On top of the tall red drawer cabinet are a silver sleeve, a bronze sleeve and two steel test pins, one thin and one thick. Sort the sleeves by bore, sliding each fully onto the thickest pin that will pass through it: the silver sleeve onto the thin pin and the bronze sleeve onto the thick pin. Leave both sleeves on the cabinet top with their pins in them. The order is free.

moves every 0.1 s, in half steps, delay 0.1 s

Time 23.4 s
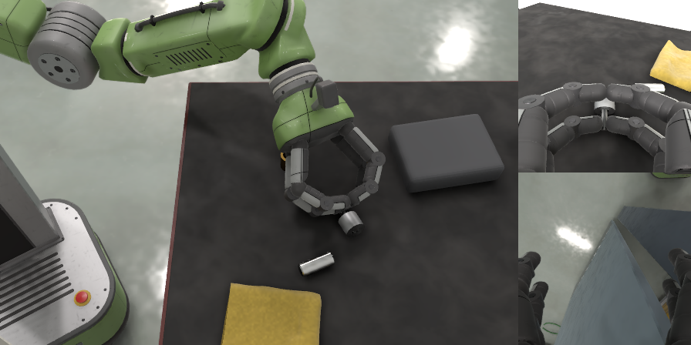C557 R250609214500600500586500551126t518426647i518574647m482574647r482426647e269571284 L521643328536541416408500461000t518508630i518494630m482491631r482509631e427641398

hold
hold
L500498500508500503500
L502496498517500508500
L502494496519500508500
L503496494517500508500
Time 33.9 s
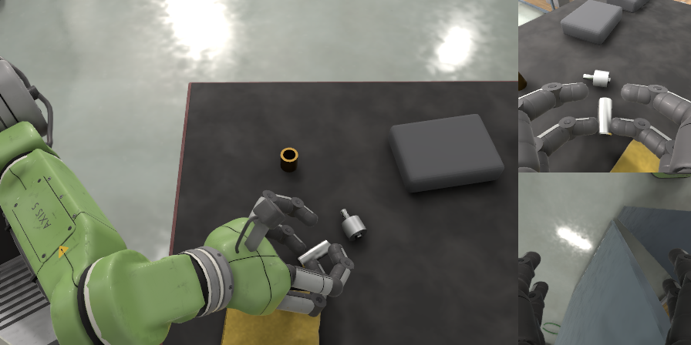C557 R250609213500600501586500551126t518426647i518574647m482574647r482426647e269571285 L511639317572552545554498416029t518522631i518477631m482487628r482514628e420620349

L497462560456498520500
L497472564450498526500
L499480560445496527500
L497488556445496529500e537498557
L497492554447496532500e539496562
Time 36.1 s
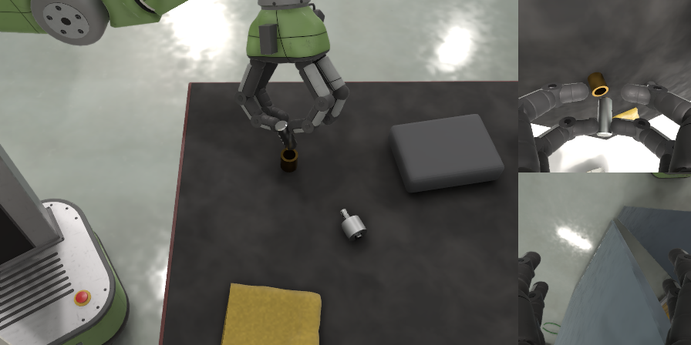C557 R250609214500600500586500551126t518426647i518574647m482574647r482426647e269571284 L505637353506582443585466461029t518522631i518477631m482487628r482514628e434622400

L500518500
L498512502500500502500
L496506504501500506500
L496500504505500510500
L498498502507500515500
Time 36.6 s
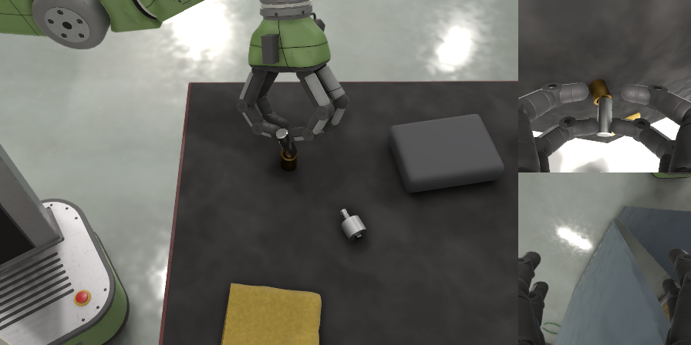C557 R251609214500600500586500551126t518426647i518574647m482574647r482426647e269571284 L505641353504582443586468460029t518522631i518477631m482487628r482514628e434623400

L498498502507500515500
L500498502507500515500
L500498502507500513500
hold
L498498504
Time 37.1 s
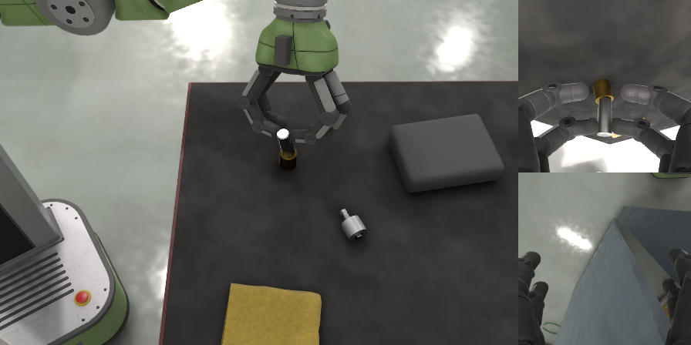C557 R251609214500600500586500551126t518426647i518574647m482574647r482426647e269571284 L505641353493585448589482459029t518522631i518477631m482487628r482514628e438615398

L498496504500500500500
hold
hold
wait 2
L498498500
hold
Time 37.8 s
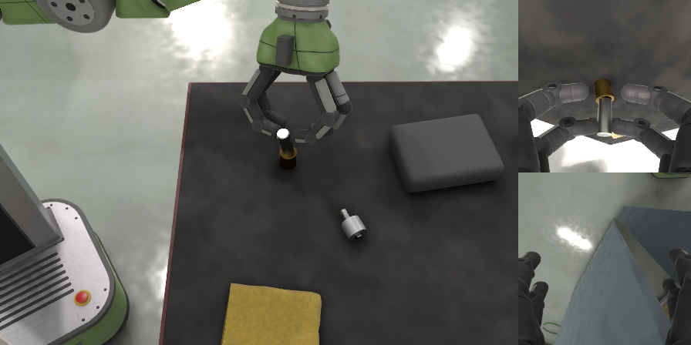C557 R251609214500600500586500551126t518426647i518574647m482574647r482426647e269571284 L504641353492586449589483458029t518522631i518477631m482487628r482514628e438615398

hold
hold
L500498502501500508500
L502498500505500514500
L502496500507500517500
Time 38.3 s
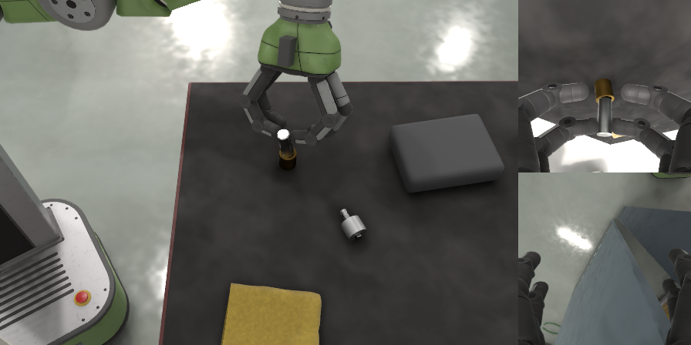C557 R250609214500600500586500551126t518426647i518574647m482574647r482426647e269571284 L504641353489586450590487458029t518522631i518477631m482487628r482514628e439614398

L502498500509500517500
L502498502507500515500
L500498502505500510500
hold
L498498504502500502500
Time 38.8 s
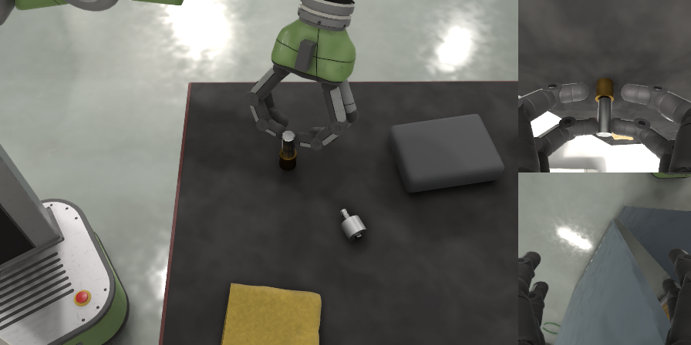C557 R251609214500600500586500551126t518426647i518574647m482574647r482426647e269571284 L505641352478586455591501458029t518522631i518477631m482487627r482514628e445604396

L498500504500500500500
L498500502500500498500
hold
hold
L498498502
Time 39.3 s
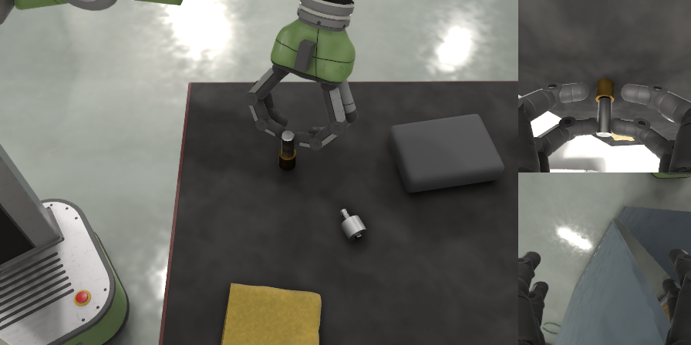C557 R250609214500600500586500551126t518426647i518574647m482574647r482426647e269571284 L505641353478587455591501458029t518522631i518477631m482487627r482514628e445603396

L500496504
L500496504
L498494504
L498496504
hold
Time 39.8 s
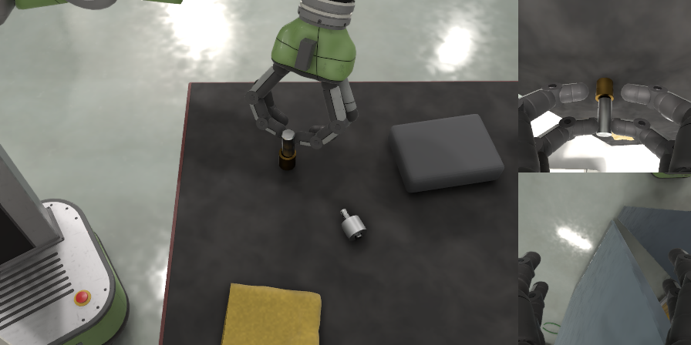C557 R251609214500600500586500551126t518426647i518574647m482574647r482426647e269571284 L505640353478587456591501458029t518522631i518477631m482487628r482514628e445603396

hold
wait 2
L496498504
L496500504
L498502504
L498502502
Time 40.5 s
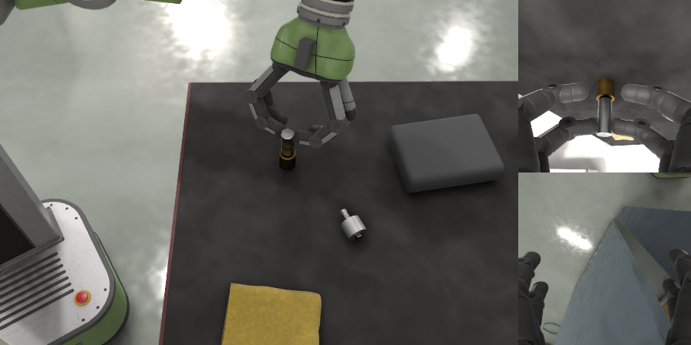C557 R251609214500600500586500551126t518426647i518574647m482574647r482426647e269571284 L505640353478587456591501458029t518522631i518477631m482487628r482514628e445603396

L498502502
hold
hold
hold
L500502502
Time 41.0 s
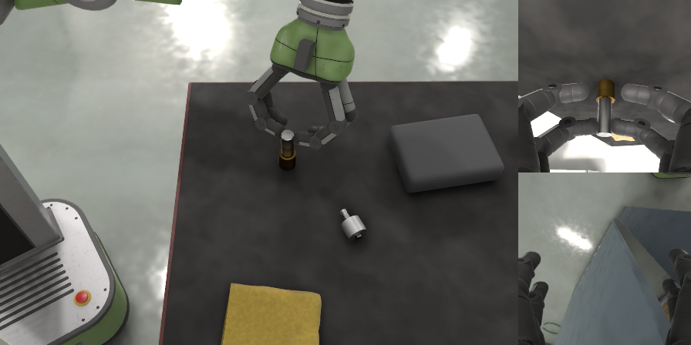C557 R250609214500600500586500551126t518426647i518574647m482574647r482426647e269571284 L505641353478587455591501458029t518522631i518477631m482487627r482514628e445604396

hold
L498504502
hold
hold
hold
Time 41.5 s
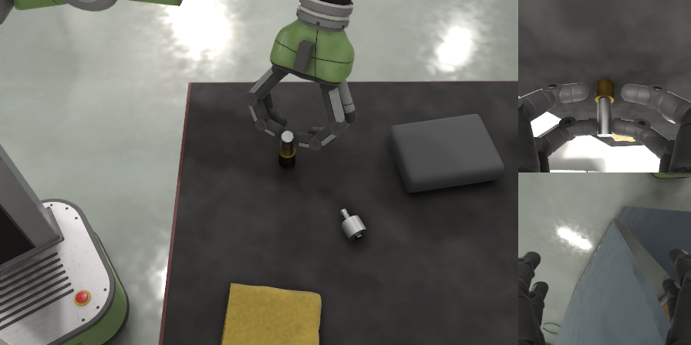C557 R250609214500600500586500551126t518426647i518574647m482574647r482426647e269571284 L505641353478587456591501458029t518522631i518477631m482487627r482514628e445604396

hold
hold
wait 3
L500500502494500501500
L500500504488500505500
L499500506488500505500
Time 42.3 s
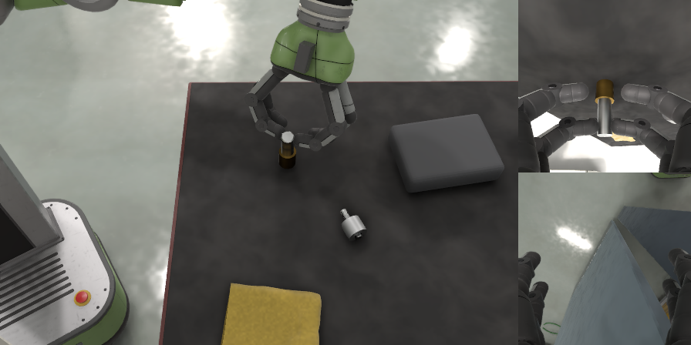C557 R250609214500600500586500551126t518426647i518574647m482574647r482426647e269571284 L505641353478586454591501458029t518522631i518477631m482487627r482514628e445604396

L500500504488500505500
L500500504490500505500
hold
L498498502498500500500
L496498502498500500500
